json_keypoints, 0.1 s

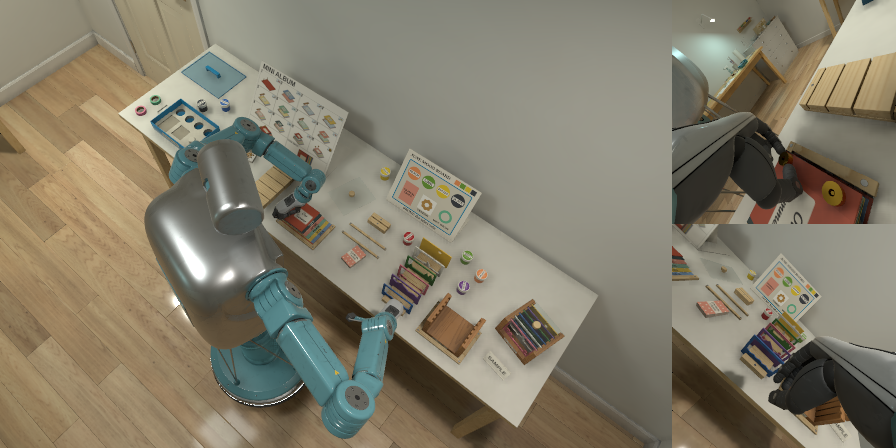R 329 -361 972, 0 0 -100, 95 30 0, 11, tips 15 33 125, 22 60 126, 4 60 125. L 305 192 830, 0 0 -100, 98 -20 0, 10, tips 18 -29 107, 18 -63 108, 6 -45 66. Base. Camera -90 -664 2438, 28 40 -87, 82 -57 1
{"right": {"points": [328.8, -361.6, 1091.7, 313.7, -366.1, 971.7, 343.6, -356.6, 971.6], "thumb": [14.9, 33.4, 124.5], "index": [21.5, 59.8, 125.9], "middle": [4.2, 59.9, 125.4]}, "left": {"points": [304.4, 192.0, 950.2, 319.3, 188.9, 830.2, 290.0, 195.0, 830.2], "thumb": [18.5, -29.1, 106.8], "index": [18.0, -63.5, 107.7], "middle": [6.5, -44.5, 65.5]}, "base": [0.0, 0.0, 0.000]}

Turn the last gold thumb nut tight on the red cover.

{"right": {"points": [328.8, -361.4, 1091.7, 313.6, -366.0, 971.7, 343.6, -356.4, 971.7], "thumb": [15.0, 32.8, 124.5], "index": [21.5, 59.7, 125.9], "middle": [4.3, 59.7, 125.3]}, "left": {"points": [305.3, 192.3, 949.2, 320.2, 193.9, 829.2, 290.9, 190.9, 829.2], "thumb": [17.4, -29.6, 106.8], "index": [18.0, -64.0, 107.7], "middle": [6.5, -44.5, 71.5]}, "base": [0.0, 0.1, 0.000]}
